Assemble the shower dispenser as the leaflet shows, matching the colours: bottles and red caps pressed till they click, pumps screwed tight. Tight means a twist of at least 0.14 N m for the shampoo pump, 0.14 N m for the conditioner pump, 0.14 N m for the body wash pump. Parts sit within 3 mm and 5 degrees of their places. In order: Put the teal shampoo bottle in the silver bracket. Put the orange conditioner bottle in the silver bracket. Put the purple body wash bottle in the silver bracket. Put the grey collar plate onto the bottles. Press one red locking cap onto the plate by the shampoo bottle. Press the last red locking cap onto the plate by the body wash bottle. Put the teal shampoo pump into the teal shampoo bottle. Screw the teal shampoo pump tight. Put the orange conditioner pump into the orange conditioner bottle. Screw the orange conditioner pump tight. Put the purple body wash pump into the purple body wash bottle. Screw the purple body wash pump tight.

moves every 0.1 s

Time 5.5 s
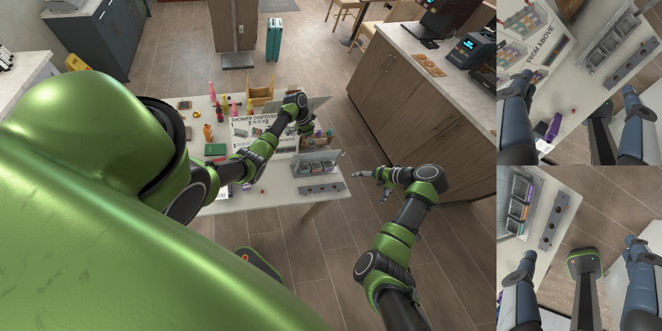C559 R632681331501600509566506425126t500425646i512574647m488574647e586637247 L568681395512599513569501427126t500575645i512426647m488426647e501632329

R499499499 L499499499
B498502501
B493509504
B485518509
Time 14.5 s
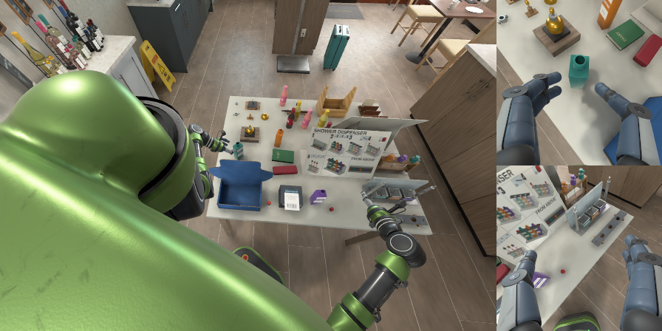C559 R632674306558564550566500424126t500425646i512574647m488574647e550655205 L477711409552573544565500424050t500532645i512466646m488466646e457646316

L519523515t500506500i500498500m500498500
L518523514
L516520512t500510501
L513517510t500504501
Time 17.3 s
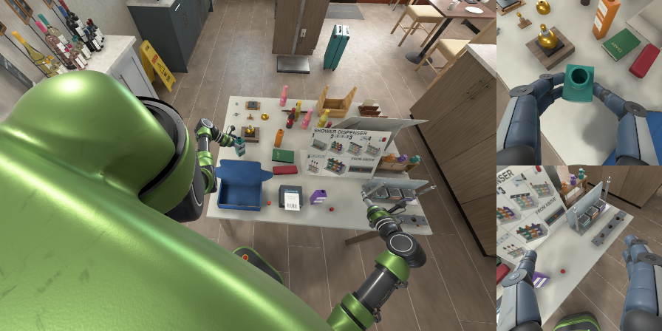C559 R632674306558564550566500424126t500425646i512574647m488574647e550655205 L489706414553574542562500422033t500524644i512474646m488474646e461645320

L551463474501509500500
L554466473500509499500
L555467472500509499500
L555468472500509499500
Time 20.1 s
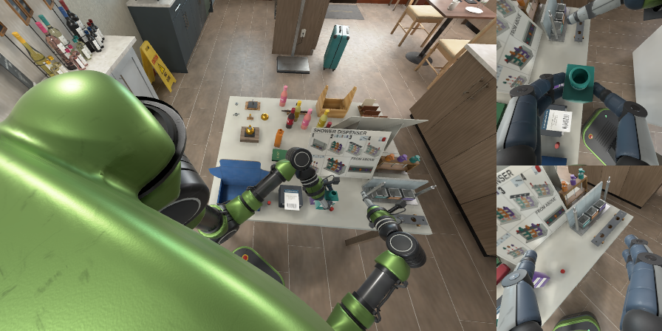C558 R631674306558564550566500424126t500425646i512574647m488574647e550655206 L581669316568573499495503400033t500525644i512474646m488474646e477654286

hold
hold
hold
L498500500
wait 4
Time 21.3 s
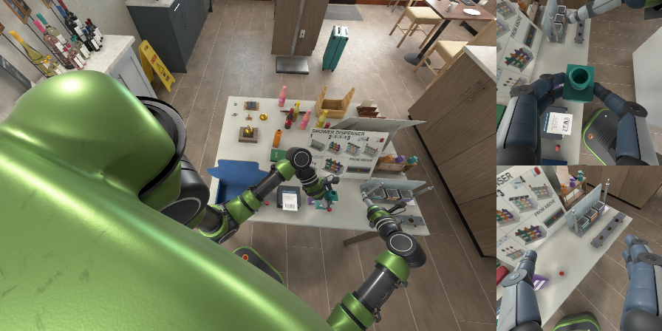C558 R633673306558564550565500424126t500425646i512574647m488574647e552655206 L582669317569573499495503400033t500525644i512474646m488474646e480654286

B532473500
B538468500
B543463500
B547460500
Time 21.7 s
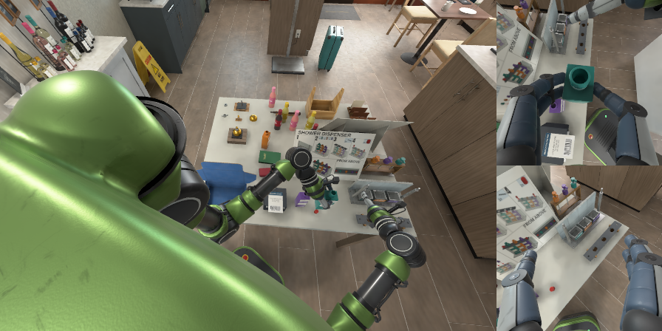C558 R632674306558564550566500424126t500425646i512574647m488574647e550655206 L581670317568573499495503400033t500525644i512474646m488474646e478654286

B550457500
B552455500
B554454500
B554455500
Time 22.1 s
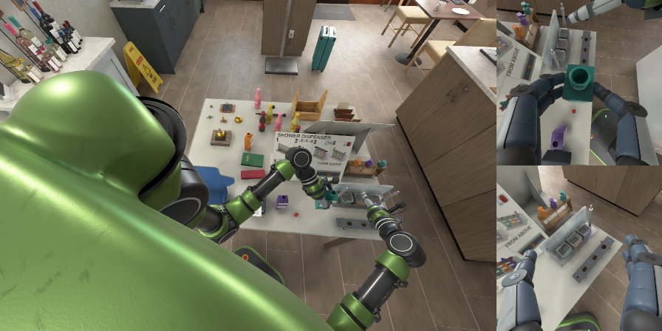C558 R632674306558564550566500424126t500425646i512574647m488574647e550655206 L581670317568573499495503400033t500525644i512474646m488474646e477654286

B552456500
B549457500
B546460500
B542464500
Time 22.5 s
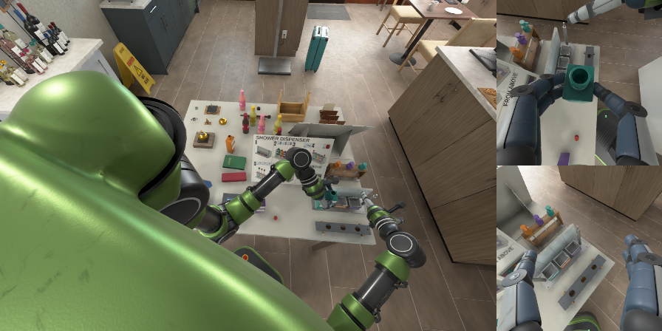C559 R631674306558564550566500424126t500425646i512574647m488574647e549655205 L580670316568573499495503400033t500525644i512474646m488474646e476654285

B537469500
Lt500471488i500529488m500529487 B531474500
B524479500
B517485500
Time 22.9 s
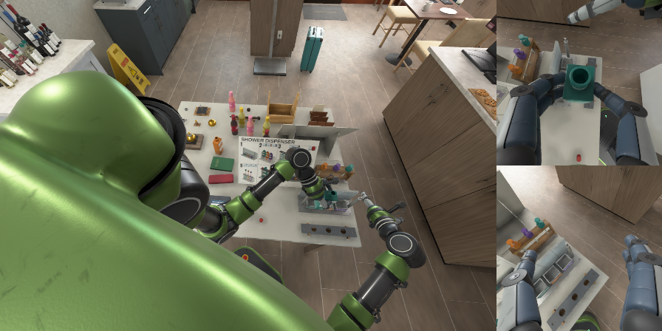C559 R630674306558564550566500425126t500425646i512574647m488574647e548655205 L580670316568573499495503400033t500525644i512475646m488475646e475654285

B510492500
hold
hold
hold
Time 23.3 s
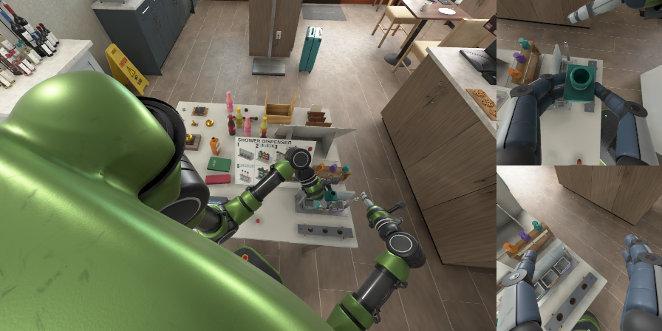C558 R631674306558564550566500425126t500425646i512574647m488574647e549655205 L580670316568573499495503400033t500525644i512475646m488475646e476654286

hold
hold
hold
hold
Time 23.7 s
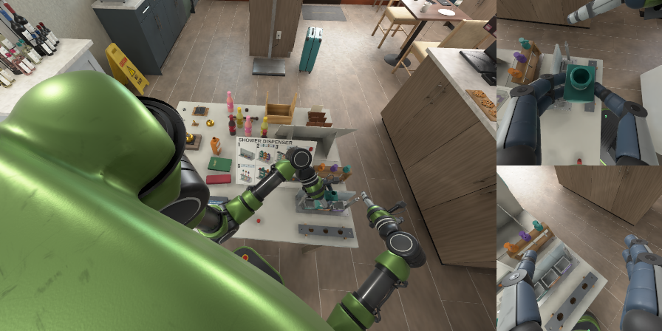C558 R632674306558564550566500424126t500425646i512574647m488574647e550655206 L581670317568573499495503400033t500525644i512475646m488475646e477654286

hold
hold
hold
hold
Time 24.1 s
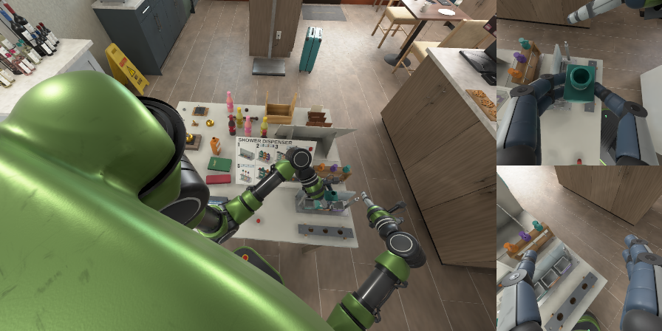C558 R631674306558564550566500424126t500425646i512574647m488574647e550655206 L581670317568573499495503400033t500525644i512475646m488475646e477654286

hold
L500509500
L499519500
L498535500
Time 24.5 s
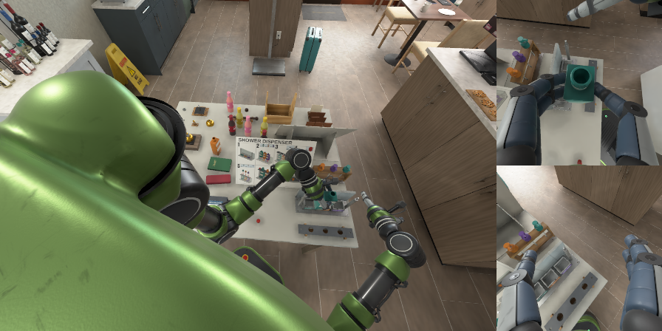C558 R631674306558564550566500424126t500425646i512574647m488574647e550655206 L580672317568573499495503400033t500525644i512475646m488475646e476654285

L498545500500500499500
L498548501
L499545501
L500539502500501500500
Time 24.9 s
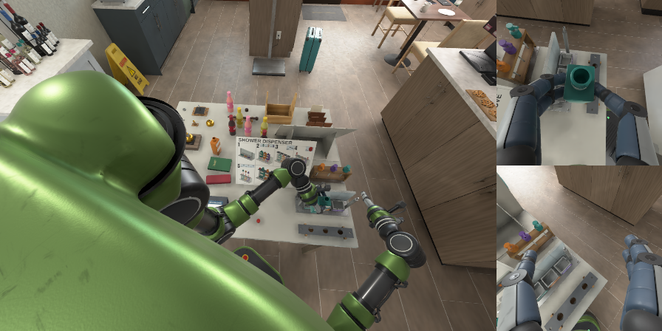C558 R631674306558564550566500424126t500425646i512574647m488574647e550655206 L581688317569573499495503400033t500525644i512475646m488475646e474655284

L501534503
L501527504
L501522504
L501513502
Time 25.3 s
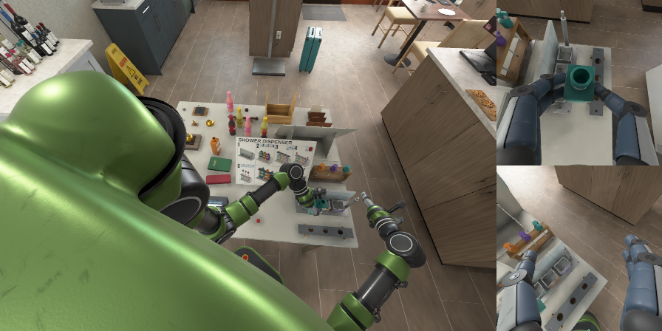C558 R631674306558564550566500424126t500425646i512574647m488574647e550655206 L581699319569573498494503400033t500525644i512475646m488475646e475655285

L500506501
hold
hold
hold
L501501509
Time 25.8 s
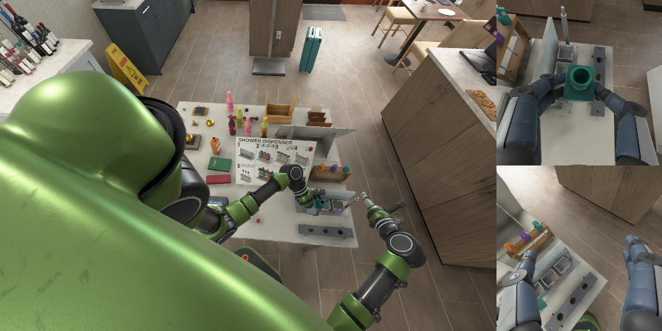C558 R631674306558564550566500424126t500425646i512574647m488574647e550655206 L581701319569573498494503400033t500525644i512475646m488475646e476654285

L502503519499500499500
L504506532
L504509537
L504513533499500500500
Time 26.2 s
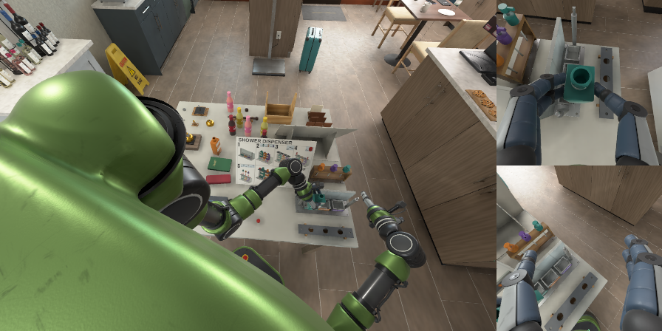C558 R631674306558564550566500424126t500425646i512574647m488574647e550655206 L583703328569572497494502400033t500525644i512475646m488475646e481653291

L502518522
L500522510
L499524503
L499524500
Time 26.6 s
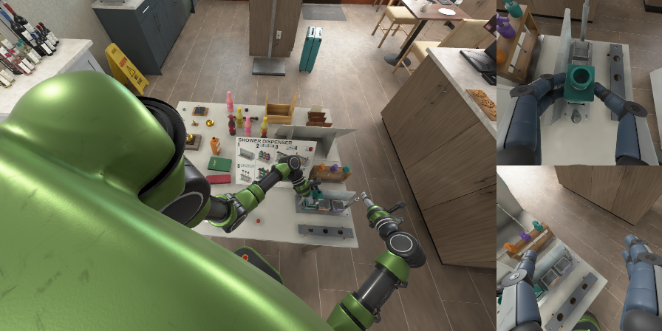C559 R631674306558564550566500424126t500425646i512574647m488574647e550655205 L583710334569572496494501400033t500525645i512475646m488475646e484652295

L499522499500500500500
L499518499
L499514499
L499512499
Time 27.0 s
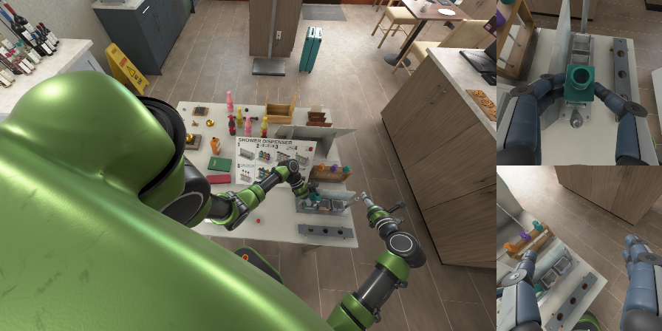C558 R631674306558564550566500424126t500425646i512574647m488574647e550655206 L584717334569572496494501400033t500526644i512475646m488475645e486651297

L498512499
L498512499i500527489m500527489
L498511499500500501500t500467484i500525491m500525491
hold
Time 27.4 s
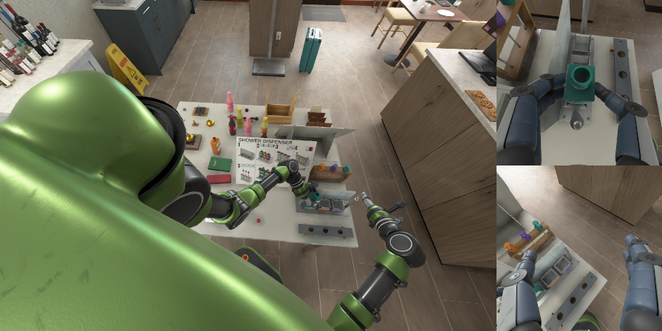C558 R632674307558564551566500424126t500425646i512574647m488574647e551655207 L585718335570571496493501400033t500526644i512476645m488476645e488651299

hold
hold
L498504499
L498500499t500475490i500519494m500519494
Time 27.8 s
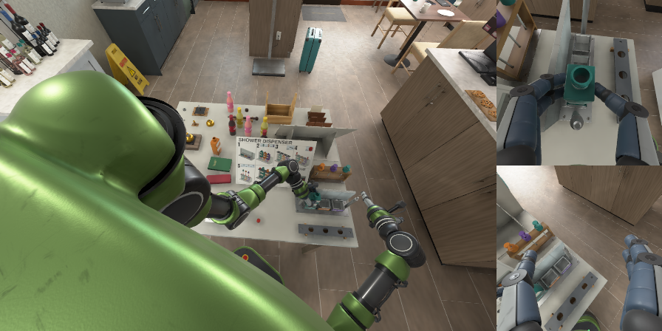C558 R632674307558564550566500424126t500425646i512574647m488574647e550655207 L584718335570571496494501400033t500526644i512475645m488475645e487651298

L498499499t500491498i500507499m500507499
Lt500501500i500499500m500499500
Lt500502500i500498500m500498500
Lt500502500i500497500m500497500
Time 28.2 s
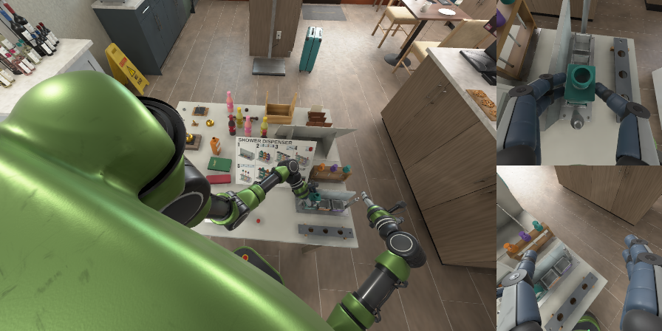C558 R631674306558564550566500424126t500425646i512574647m488574647e550655206 L584717334569572496494501400038t500529644i512473646m488473646e486651297

hold
L498498499
L493491500
L487481500i500499500m500499500
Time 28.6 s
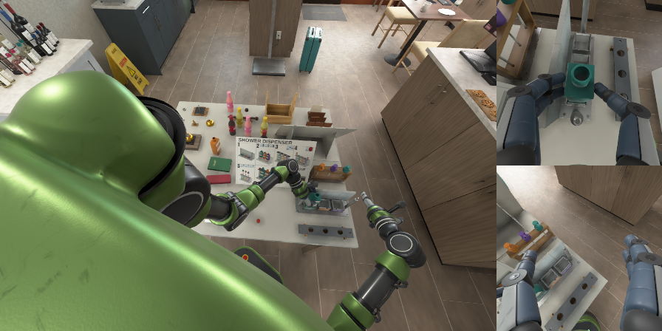C558 R631674306558564550566500424126t500425646i512574647m488574647e550655205 L582716334569572496494501400040t500529644i512472646m488472646e485651296

L477471501500499500500t500502501i500498501m500498501
L468465503500497500500t500505501i500494501m500495501
L456469509500492500500t500512501i500488501m500488501
L448478514500486500500i500489500
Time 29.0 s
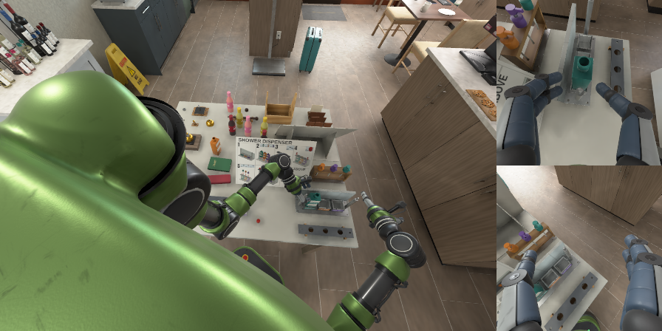C558 R631674306558564550566500425126t500425646i512574647m488574647e550655206 L571705336569572500499501400055t500536645i512465647m488465647e477654290

L441488519500481500500
L438494521500478500500m500496500
L437497523500477500500
L437498523500476500500t500501500
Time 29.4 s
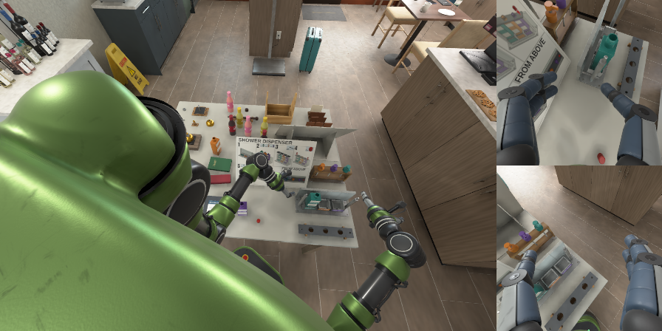C558 R632674306558564550566500425126t500425646i512574647m488574647e550655206 L549703345567572518525501403065t500541645i512459647m488460647e467655278

L438498523500476500500
L438498523500476500500
L438498524500476500500
L437498524500476500500
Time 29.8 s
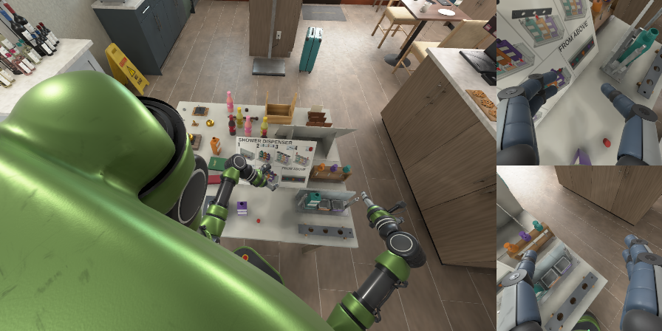C558 R632674306558564550566500425126t500425646i512574647m488574647e550655206 L528702354560572535551500414066t500542645i512459647m488459647e464654267

L437498524500476501500
L437498524500476501500
L438498524500475501500
L438498524500475501500
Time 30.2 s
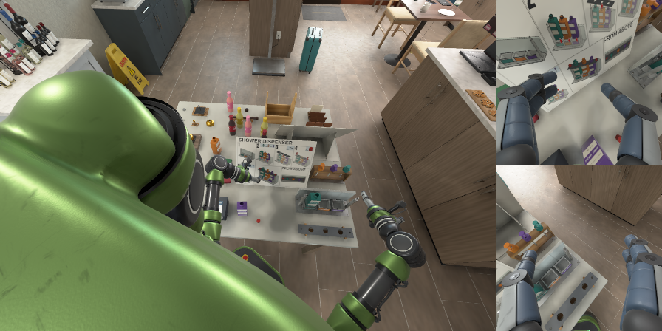C558 R632674306558564550566500425126t500425646i512574647m488574647e550655206 L506701363547572550573499432066t500542645i512459647m488459647e467653261

L438498524500476501500
L437498526500477501500
L438498529500478501500
L439498532500480501500
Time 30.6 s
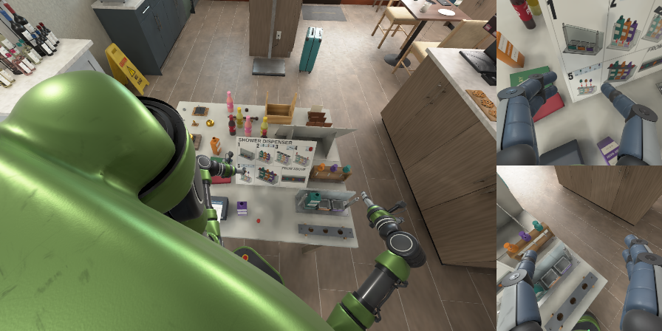C558 R632674306558564550566500424126t500425646i512574647m488574647e550655206 L484700372532573561589500454066t500542645i512459647m488459647e471654262

L442498536500484501500
L444498540500487500500
L448498544
L451497548500496501500
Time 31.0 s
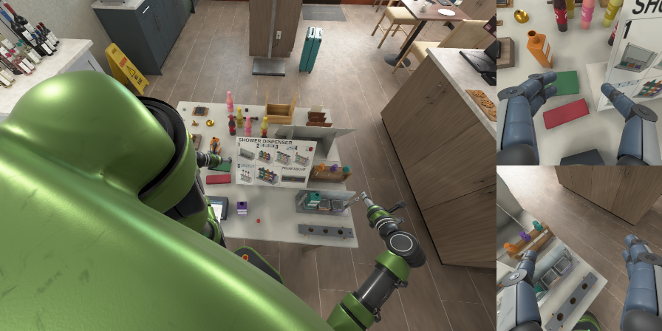C558 R632674306558564550566500425126t500425646i512574647m488574647e550655206 L465700387523573564594499467066t500542645i512459647m488459647e469655275

L454497551500499501500
L457497553500501501500
L461498551500503501500
L465499547500503501500
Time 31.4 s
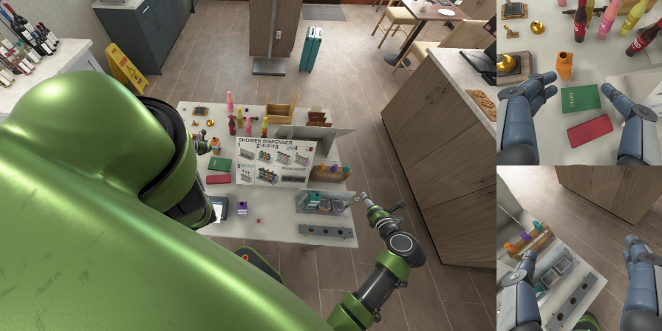C559 R632674306558564550566500425126t500425646i512574647m488574647e550655206 L450700405524573564594500465066t500542645i512459647m488459647e459653295

L475505538500503500500
L486513528
L496519518
L501519511
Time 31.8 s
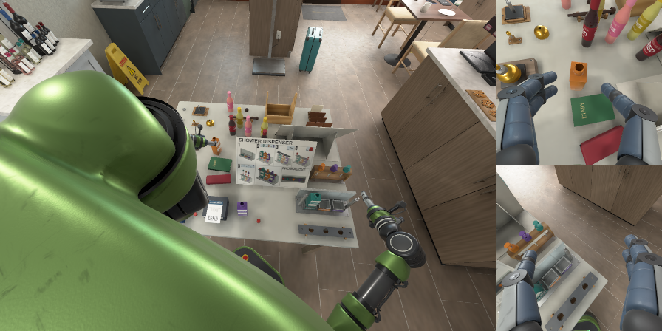C559 R632674306558564550566500424126t500425646i512574647m488574647e550655205 L446705415526573563593499463066t500542645i512459647m488459647e452648309

L503513505
hold
hold
hold
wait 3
